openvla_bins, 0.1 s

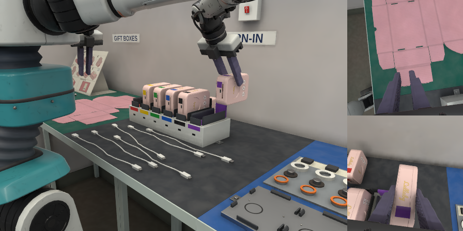R 197 -117 899, 42 68 60, 67 21 -71, 42. L -368 -180 1117, -18 84 50, 74 -22 64, 19. Base. Camera 349, 0 -96 -28

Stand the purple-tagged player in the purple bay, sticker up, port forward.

112 125 128 127 128 127 67 128 128 128 128 128 128 38 128 128 128
